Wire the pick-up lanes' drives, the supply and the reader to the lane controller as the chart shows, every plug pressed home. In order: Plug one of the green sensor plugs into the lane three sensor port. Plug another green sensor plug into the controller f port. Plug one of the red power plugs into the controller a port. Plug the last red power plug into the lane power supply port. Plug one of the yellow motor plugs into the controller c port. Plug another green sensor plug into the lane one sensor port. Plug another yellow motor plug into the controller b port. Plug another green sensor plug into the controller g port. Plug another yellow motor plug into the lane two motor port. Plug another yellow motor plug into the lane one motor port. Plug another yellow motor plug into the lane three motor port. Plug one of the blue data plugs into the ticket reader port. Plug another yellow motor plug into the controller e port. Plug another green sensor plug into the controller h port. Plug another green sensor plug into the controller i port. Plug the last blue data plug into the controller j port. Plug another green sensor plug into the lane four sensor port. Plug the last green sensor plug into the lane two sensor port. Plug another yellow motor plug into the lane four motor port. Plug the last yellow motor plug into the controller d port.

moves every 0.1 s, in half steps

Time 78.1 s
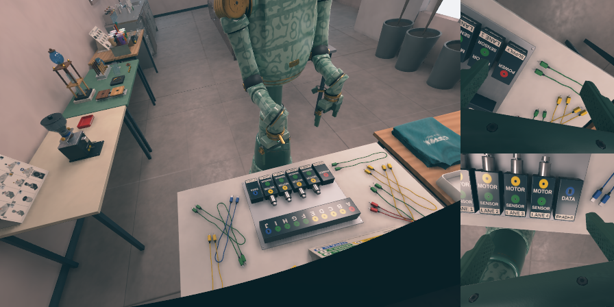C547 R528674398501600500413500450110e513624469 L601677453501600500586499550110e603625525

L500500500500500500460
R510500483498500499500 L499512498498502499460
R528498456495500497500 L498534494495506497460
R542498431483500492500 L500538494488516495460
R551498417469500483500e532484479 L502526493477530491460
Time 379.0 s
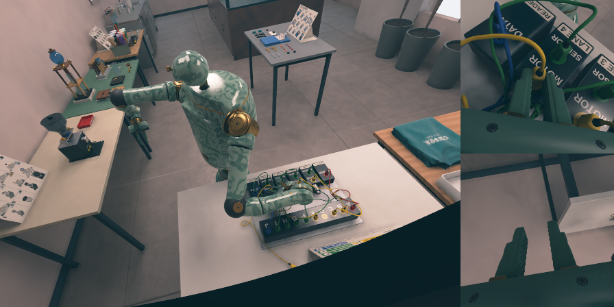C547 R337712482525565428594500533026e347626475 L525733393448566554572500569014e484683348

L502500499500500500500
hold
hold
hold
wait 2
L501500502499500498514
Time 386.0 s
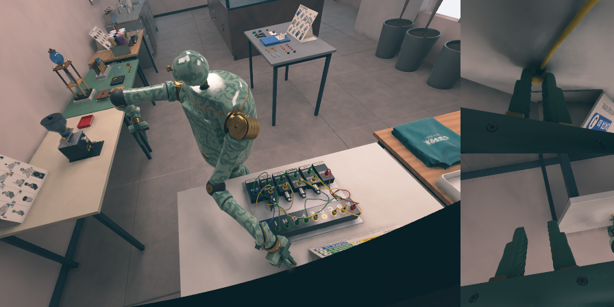C547 R337712482525565428594500533026e347626475 L537746307555574461557500582014e459701383

L499426504504488507500
L496404509510476514500
L494398516512464522500e468414415
L494402524513458528500
L493406529512458530500
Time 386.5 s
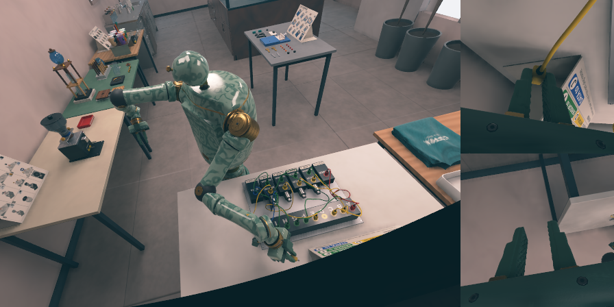C547 R337712482525565428594500533026e347626475 L536722311549585480536501593014e451682366

L491410527509458529500
L491412529508458529500
L494418533506458530500
L498424540502456531500
L503432551500456531500
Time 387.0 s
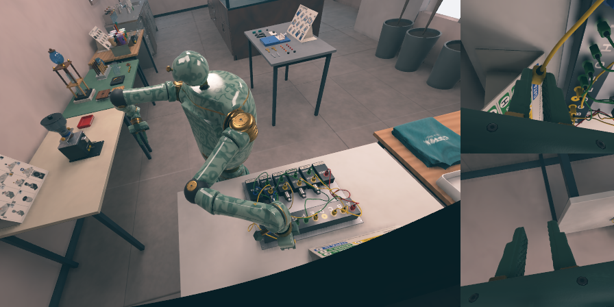C547 R337712482525565428594500533026e347626475 L533700319527596500497501600014e453653349

L507442560498456532500
L511454565494458531500
L514466571492458531500
L522474575489456530500e565438471
L527482573489458528500e577446472
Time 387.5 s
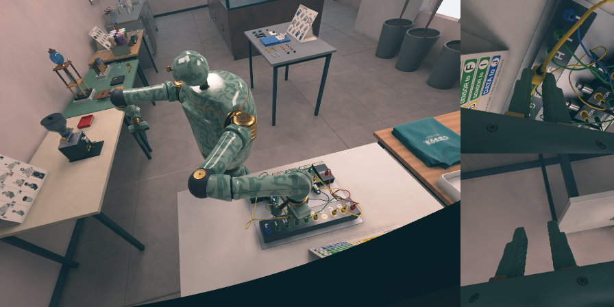C547 R337712482525565428594500533026e347626475 L537688337498600498458501591014e465631341

L537488569487458528500e598448470
L545494563484458525500e614454477
L556498556481458523500e628462483
L565504549479458522500
L569512542478460518500
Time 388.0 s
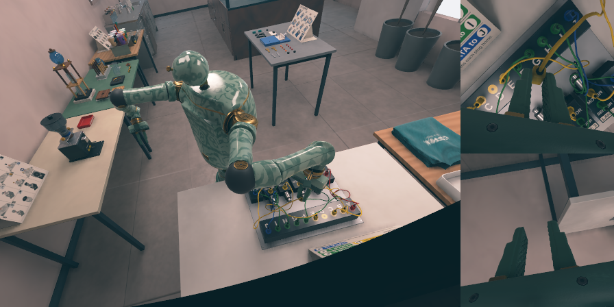C547 R337712482525565428594500533026e347626475 L550687354478595476425500566014e499619336

L570520538475460517500
L569530536475458515500
L567540534474458513500
L564554531471458509500
L559566528471460508500
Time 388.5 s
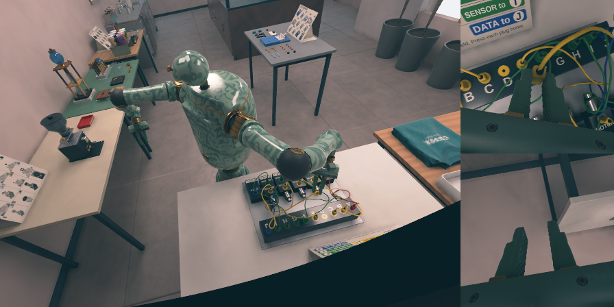C547 R337712482525565428594500533026e347626475 L568698364481581445405499533014e536621344

L556574525472460505500
L552576517474462503500
L538574503480470501500
L523562492487480499500
L513534493493490498500
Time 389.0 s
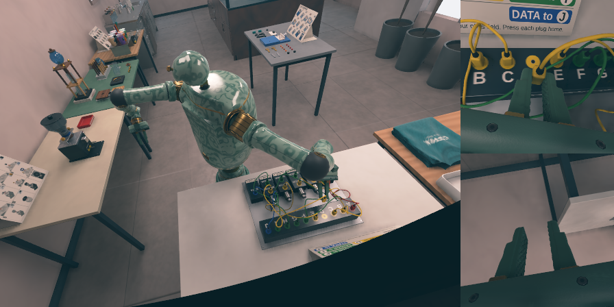C547 R337712482525565428594500533026e347626475 L580718367497567426400499503014e553640355

hold
L502498499
hold
hold
hold
L500478494
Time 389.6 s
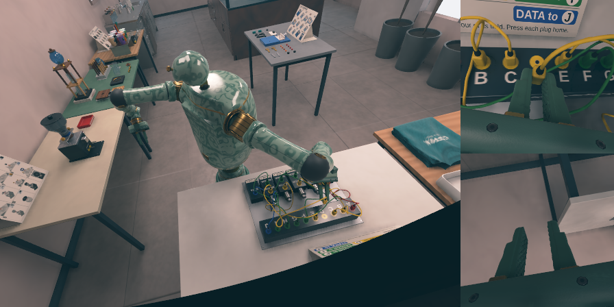C547 R337712482525565428594500533026e347626475 L580719366498567425400500502014e553640355

L498462484
L495470466498500501500
L496490452
L497514455498500501500
L498532469
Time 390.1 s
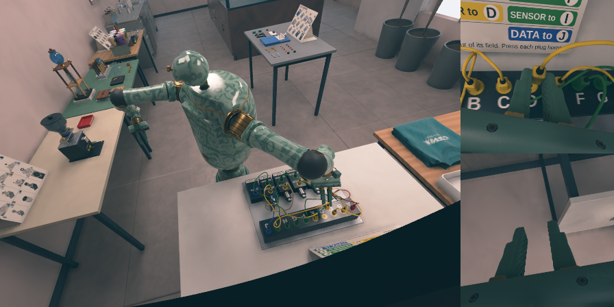C547 R337712482525565428594500533026e347626475 L579715357498566425400499502014e549633352

L500542484
L501546496498500501500
L500540500
L501530502
L501516502
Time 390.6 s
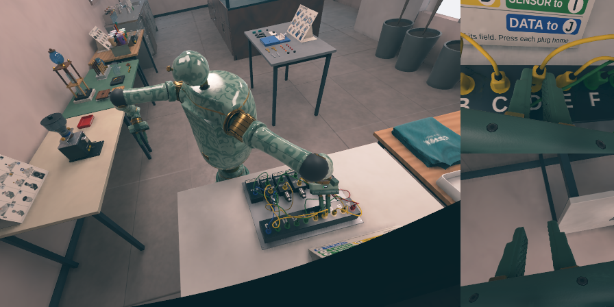C547 R337712482525565428594500533026e347626475 L579727355498565424400499502014e552639354

hold
hold
hold
L501502502
L501506502
L500510500
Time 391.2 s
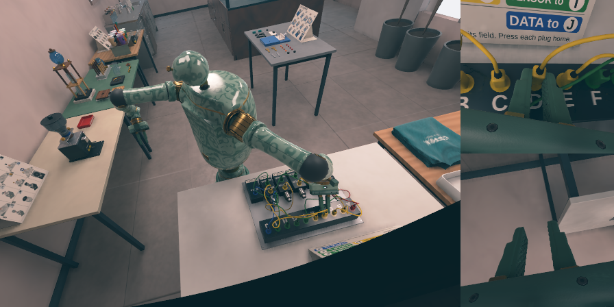C547 R337712482525565428594500533026e347626475 L579727355498565424400499502014e552640354

L500510500
L500510500
L500512500
L500514500
L500516500
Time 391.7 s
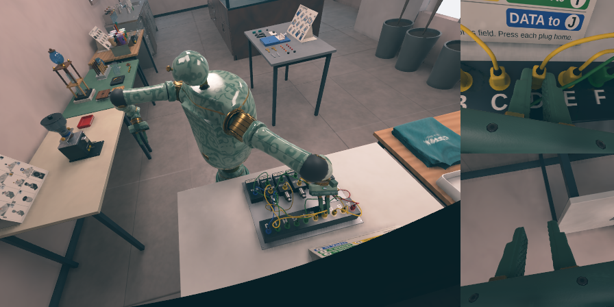C547 R337712482525565428594500533026e347626475 L579729355498564423400500502014e553642355

L500514500
L500514500
L500516500
L502502499502500499500
hold
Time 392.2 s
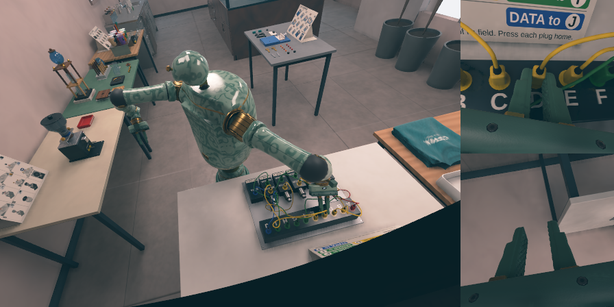C547 R337712482525565428594500533026e347626475 L579730355498564423400500502014e553643355

hold
L500502500
hold
hold
L500500500
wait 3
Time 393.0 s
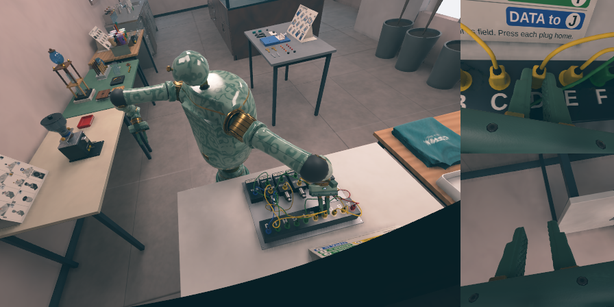C547 R337712482525565428594500533026e347626475 L579730355498564424400500502014e553642355

L502500499500500500515
L500500500500500500512
L500500500
hold
L502494506
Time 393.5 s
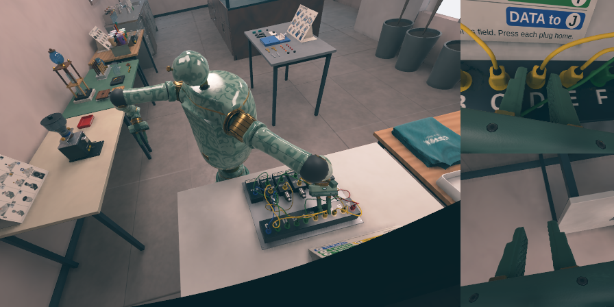C547 R337712482525565428594500533026e347626475 L579730355498564424400500502026e553642355

L501472527502500501500
L498446542504500501500
L498420533510500499500
L499402521518500499500e461434471
L501400518525500500500
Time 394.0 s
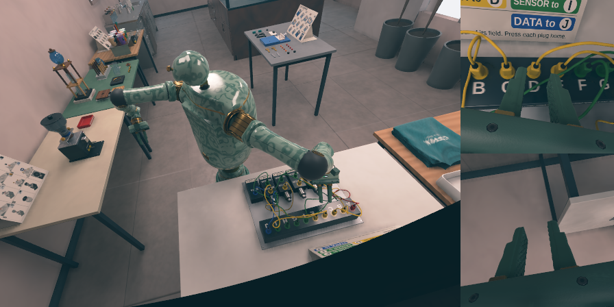C547 R337712482525565428594500533026e347626475 L579713363499571429400500502026e548632351

L499404521527500501500
L501420527523500500500
L501436527516500500500
L500464516
L499490504502502501500
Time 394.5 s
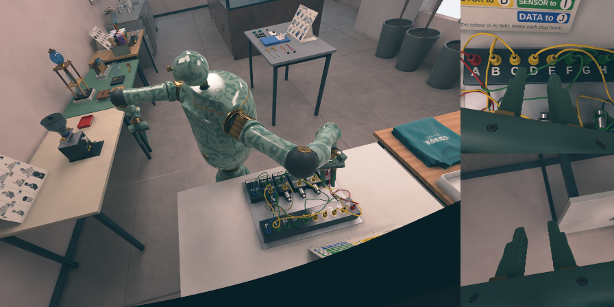C547 R337712482525565428594500533026e347626475 L579694369499582443400500501026e539622346

hold
L502500499
B499500500
B492500500
B480500500
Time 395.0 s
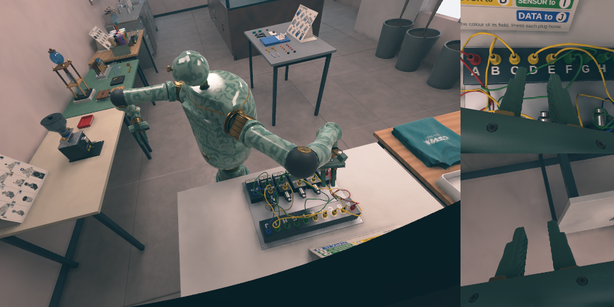C547 R338712482525565428594499533026e348626476 L580694369499583444400500502026e540622347

B467500500
B456500501
B447500501
B442500500
B440500500
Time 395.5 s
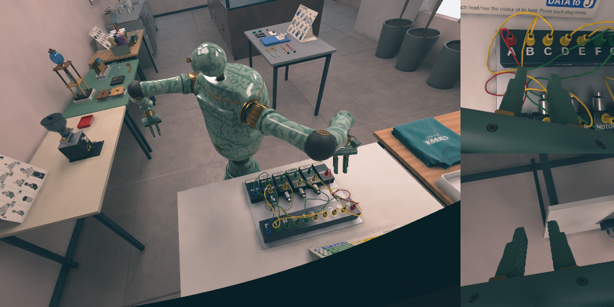C547 R357712499525565428594500533026e367626493 L600694386499583444400500502026e559622364

B441500501
B446500501
B452500501
B462500500
B474500500
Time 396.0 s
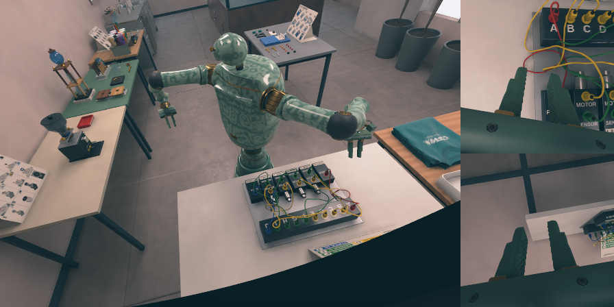C547 R378712518525565428594500533026e388626511 L621694405498582443400499502026e580622382

B488500500
hold
hold
hold
hold
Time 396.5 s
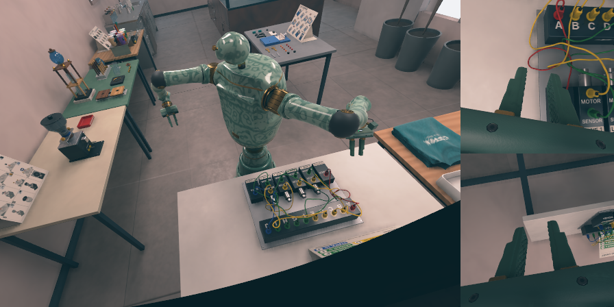C547 R380712519525565428594500533026e390626513 L623694407499583444400500502026e582622384

hold
hold
hold
hold
hold
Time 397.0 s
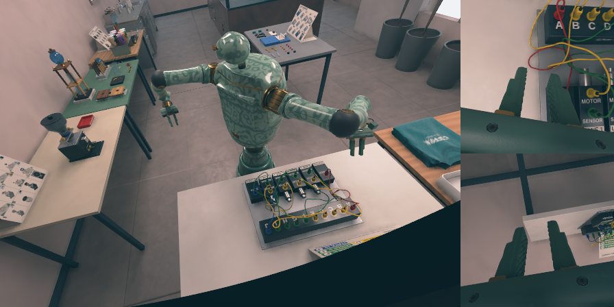C547 R380712519525565428594500533026e390626513 L623694407499583444400500502026e582622384

hold
hold
hold
hold
hold
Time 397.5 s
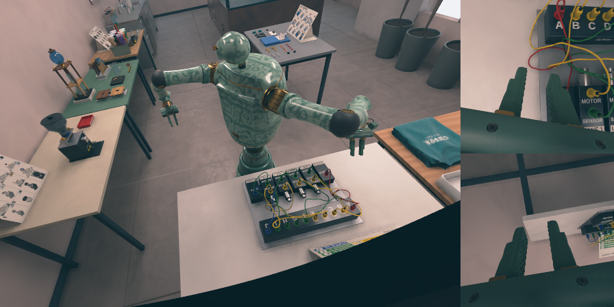C547 R380712519525565428594500533026e390626513 L623694407499583444400500502026e582622384

hold
hold
hold
hold
hold
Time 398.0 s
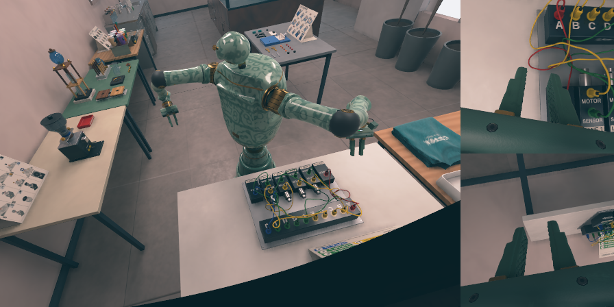C547 R380712519525565428594500533026e390626513 L623694407499583444400500502026e582622384

done
